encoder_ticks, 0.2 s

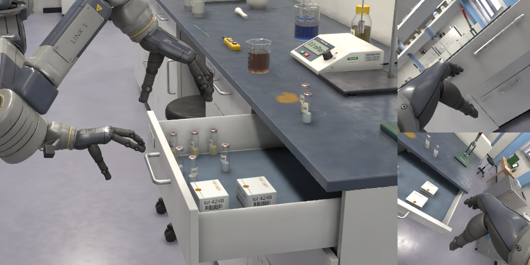R joints 81 78 -53 118 76 -97 27, 407 -332 341, 0 0 -100, 100 0 0, 96, tips 15 -12 123, 21 106 124, 4 106 125, -13 107 122, -28 104 102. L joints -40 -34 -13 105 -97 -44 101, 339 58 43, 64 -6 -76, -76 11 -65, 96, tips 15 12 123, 21 -106 124, 4 -106 125, -13 -107 122, -28 -104 102. Torso joints 558. Camera 202 -1512 724, 19 91 -36, 98 -21 0
2965,2932,1450,3389,2913,948,2357,96,15,-12,123,21,106,124,4,106,125,-13,107,122,-28,104,102,1598,1666,1901,3245,942,1544,3197,96,15,12,123,21,-106,124,4,-106,125,-13,-107,122,-28,-104,102,558

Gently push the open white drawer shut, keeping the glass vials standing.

2965,2932,1450,3389,2913,948,2357,96,15,-12,123,21,106,124,4,106,125,-13,107,122,-28,104,102,1599,1669,1909,3244,947,1552,3195,96,15,12,123,21,-106,124,4,-106,125,-13,-107,122,-28,-104,102,558
